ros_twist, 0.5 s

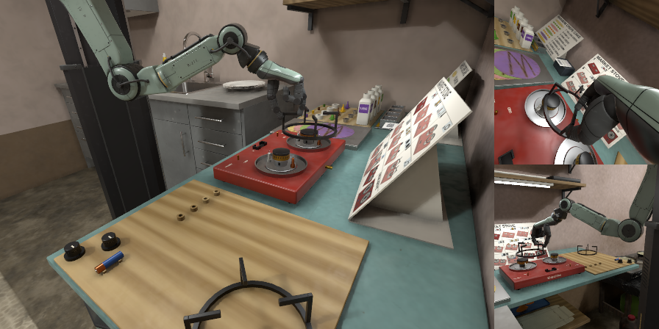R 297 573 180, 4 15 -99, 28 95 16, 25, tips 19 26 148, 19 86 150, 8 54 76, -13 51 67. Base. Camera 1005 258 373, -88 21 -43, 26 97 -4

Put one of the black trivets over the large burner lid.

twist: {linear: {x: -0.076, y: 0.045, z: -0.076}, angular: {x: 0.01, y: 0.01, z: 0.35}}
gripper: {position: 0.010}
thumb: {thumb_x: 0.000, thumb_y: 0.000, thumb_z: 0.000}
index: {index_x: 0.000, index_y: 0.000, index_z: 0.000}
middle: {middle_x: 0.000, middle_y: 0.000, middle_z: 0.000}
ring: {ring_x: 0.000, ring_y: 0.000, ring_z: 0.000}
cmd_vel: {linear: {x: 0.000, y: 0.000}, angular: {z: 0.000}}
